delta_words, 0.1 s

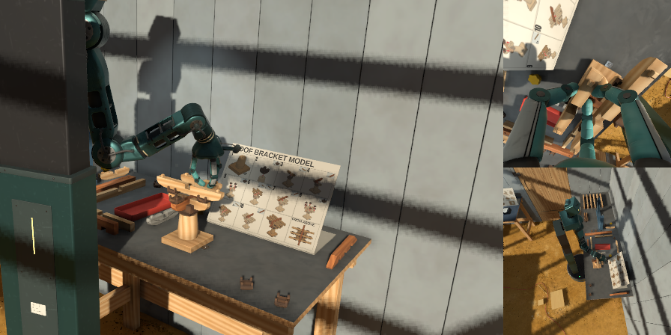R -107 499 1457, 3 100 7, -53 8 -84, 20, tips 0 -24 153, 13 8 151, -13 8 150. Base. Camera 696, 2 29 96, 100 -7 0

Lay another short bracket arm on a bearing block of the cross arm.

R down 2 close 15t500516493i497491497m502491497
